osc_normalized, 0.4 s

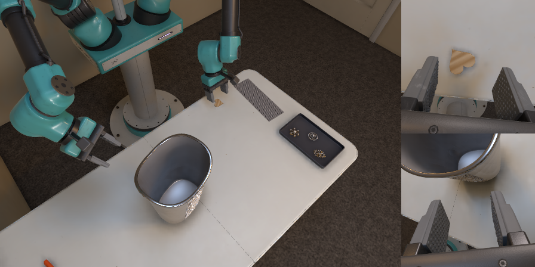R 728 -454 313, 52 44 -74, 41 -88 -23, 50. L 615 48 67, 30 0 -95, -1 -100 0, 64. Camera 1149 -511 963, -41 36 -84, 65 76 1

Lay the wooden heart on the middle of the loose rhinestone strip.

[0.000, 0.000, 0.000, 0.000, 0.000, 0.000, -0.06, 0.009, 0.018, 0.005, 0.000, 0.000, 0.000, -0.36]
